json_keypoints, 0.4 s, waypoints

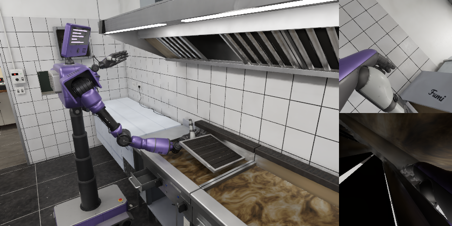R 1001 -546 1081, 67 4 74, 69 33 -64, 168, tips -36 -41 189, 42 226 194, 7 239 201, -27 226 194, -58 200 167. L 658 430 1705, 62 -77 16, -70 -63 -34, 168, tips 26 19 216, 37 -182 218, 7 -183 219, -22 -184 213, -49 -181 180. Camera -252 -1957 1845, 51 80 -32, 84 -55 -3
{"right": {"points": [919.9, -550.5, 991.8, 935.6, -577.0, 1141.1, 1065.5, -515.3, 1020.0], "thumb": [-35.7, -40.7, 188.8], "index": [41.6, 225.9, 194.3], "middle": [6.6, 238.5, 200.7], "ring": [-26.6, 226.5, 194.0], "little": [-58.1, 199.8, 166.5]}, "left": {"points": [583.7, 522.9, 1686.4, 591.6, 371.2, 1673.4, 723.6, 489.1, 1736.6], "thumb": [26.3, 18.5, 216.2], "index": [36.8, -182.4, 218.3], "middle": [7.0, -183.0, 219.2], "ring": [-21.9, -184.0, 212.7], "little": [-49.1, -180.8, 180.0]}}

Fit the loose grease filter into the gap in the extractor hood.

{"right": {"points": [914.9, -526.1, 999.1, 943.1, -569.8, 1142.4, 1059.9, -484.8, 1022.0], "thumb": [-36.9, -42.1, 187.9], "index": [41.5, 225.4, 194.6], "middle": [7.5, 234.8, 204.3], "ring": [-26.4, 225.8, 194.3], "little": [-59.7, 203.3, 163.1]}, "left": {"points": [583.1, 523.0, 1686.8, 591.0, 371.3, 1673.9, 723.0, 489.3, 1737.1], "index": [36.9, -182.4, 218.3]}}
